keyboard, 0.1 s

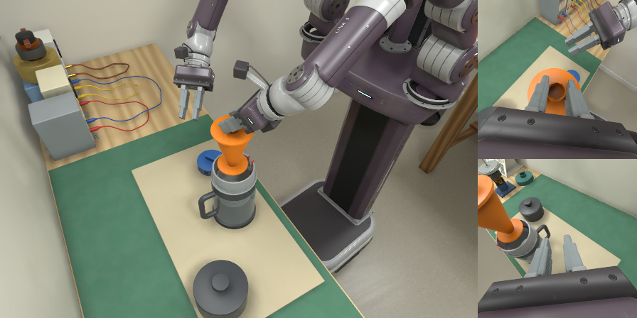R -127 579 664, -14 61 -78, -98 1 18, 24. L -16 499 552, -60 70 38, 54 1 84, 31. Camera 1678, 0 75 66, 100 0 0

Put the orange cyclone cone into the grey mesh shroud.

L> f8 w1 l1 x10
